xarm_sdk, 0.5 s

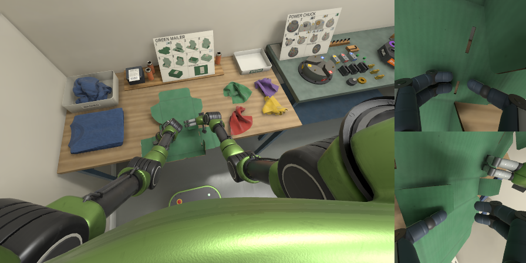R 584 -58 859, 28 78 -56, -42 62 66, 45, tips 0 -31 129, 12 31 130, -12 31 131. L 505 114 800, 9 8 -99, -13 99 6, 23, tips 0 20 127, 12 -20 126, -12 -20 128. Base. Camera 90 -15 1787, 41 -9 -91, -21 -98 0
right.set_servo_cartesian([583.7, -58.3, 859.3, 130.0, 30.1, -176.7])
right.set_gripper_position(300)
right.move_thumb(0.0, -30.8, 129.5)
right.move_index(11.5, 30.9, 130.5)
right.move_middle(-11.5, 30.7, 130.5)
left.set_servo_cartesian([504.9, 114.2, 800.2, 176.4, 5.8, -172.9])
left.set_gripper_position(153)
left.move_thumb(0.0, 19.9, 126.6)
left.move_index(11.5, -19.7, 126.0)
left.move_middle(-11.5, -19.9, 128.4)
base.move(0.0, 0.0, 0.0)

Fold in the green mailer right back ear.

right.set_servo_cartesian([570.3, -158.1, 889.1, 130.0, 30.0, -176.7])
right.set_gripper_position(305)
right.move_thumb(0.0, -31.3, 129.6)
right.move_index(11.5, 30.9, 130.4)
right.move_middle(-11.5, 30.8, 130.4)
left.set_servo_cartesian([502.7, 118.1, 791.6, 175.8, 5.9, -173.0])
left.set_gripper_position(199)
left.move_thumb(0.0, 24.1, 129.5)
left.move_index(11.5, -22.8, 131.0)
left.move_middle(-11.5, -22.6, 130.3)
base.move(0.1, 0.0, 0.0)
